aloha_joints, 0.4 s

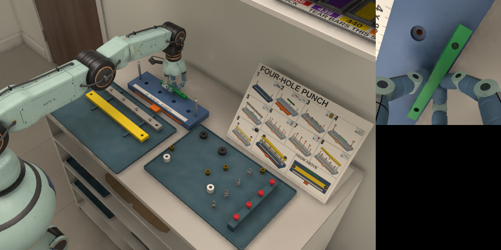R joints -3 83 16 -1 76 5, 714 31 51, 1 -1 -100, 100 -3 1, 9, tips 0 -20 147, 9 5 144, -5 5 146. Torso joints 319. Base. Camera -118 -868 1125, 49 48 -73, 70 -71 0
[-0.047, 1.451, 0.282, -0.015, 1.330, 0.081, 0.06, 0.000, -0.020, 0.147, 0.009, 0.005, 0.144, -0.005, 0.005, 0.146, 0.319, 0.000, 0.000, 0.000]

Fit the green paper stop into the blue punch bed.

[-0.046, 1.493, 0.212, -0.015, 1.356, 0.080, 0.00, 0.000, -0.007, 0.141, 0.008, 0.002, 0.143, 0.000, -0.006, 0.141, 0.319, 0.000, 0.000, 0.000]
